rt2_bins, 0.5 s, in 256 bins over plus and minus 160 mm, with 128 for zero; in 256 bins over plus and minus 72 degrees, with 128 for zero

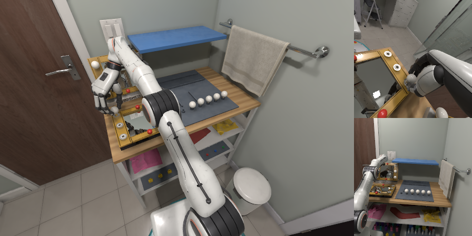R 650 245 96, -6 1 -100, -58 82 4, 30, tips 21 42 176, 34 93 178, 9 93 177, -14 61 79, -31 60 72. Base. Head -20 45. Camera 19 130 584, 67 -24 -71, -34 -94 0

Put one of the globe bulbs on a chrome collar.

0 128 128 124 128 128 128 227 128 128 128 128 128 128 128 128 128 128 128 128 128 128 128 128 128 128 128 128
